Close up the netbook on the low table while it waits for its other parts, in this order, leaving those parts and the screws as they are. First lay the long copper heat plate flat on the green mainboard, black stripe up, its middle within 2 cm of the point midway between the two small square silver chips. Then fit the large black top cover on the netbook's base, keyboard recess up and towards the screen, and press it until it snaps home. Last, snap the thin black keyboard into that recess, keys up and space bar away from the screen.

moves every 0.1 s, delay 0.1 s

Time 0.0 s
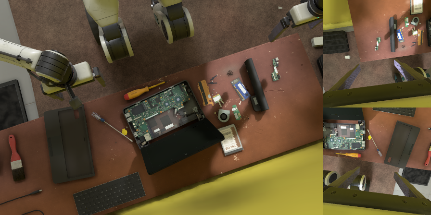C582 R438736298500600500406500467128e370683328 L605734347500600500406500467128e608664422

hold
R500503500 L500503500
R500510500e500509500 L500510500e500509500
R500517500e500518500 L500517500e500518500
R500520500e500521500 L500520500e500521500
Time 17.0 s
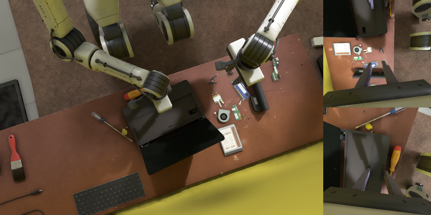C582 R497772297500600500457500590053e431717330 L560747313500600500458500591039e596686379

R499518501
hold
hold
R499513501
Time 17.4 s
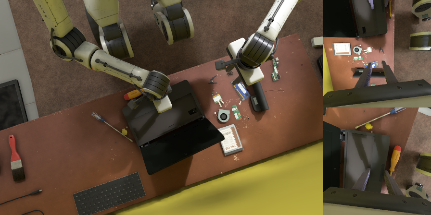C582 R497772297499600500457499590053e431716330 L560747313500600500458500591039e596686379

R499508501
R499503501
R499499501
R499498501
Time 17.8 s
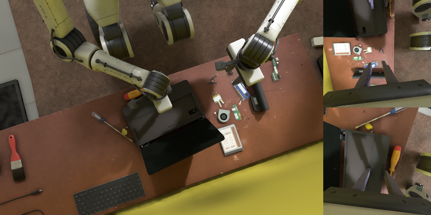C582 R497772297499600500457499590053e431717330 L560747313500600500458500591039e596687379

hold
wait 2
R500500501
R500502501501500500510
hold
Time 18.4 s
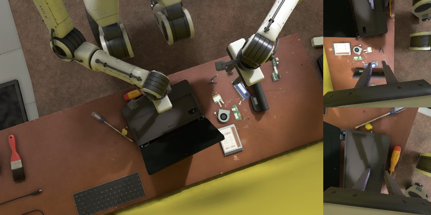C582 R497772297500600501457499590053e431717330 L560747313500600500458500591039e596686379

R500502501
hold
R500500499
R500491499
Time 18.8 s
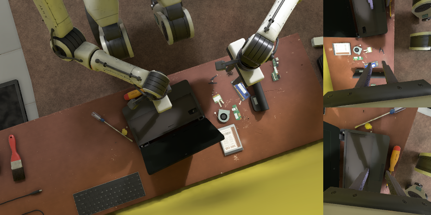C582 R497772297499600501457499590062e431717330 L560747313500600500458500591039e596686379

R497481497499500500492
R484480488497501499500e484497492
R470487477495502498500
R463494469493503497500
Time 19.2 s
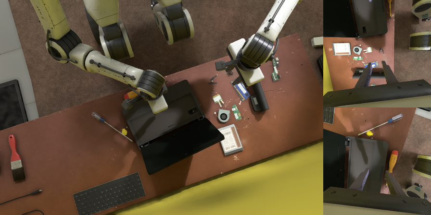C582 R492765293501600498458502591055e428716328 L560747313500600500458500591039e596686379

R463498465491503496492
R467500459492502496500
R472500456493502497492
R476500453494502498500
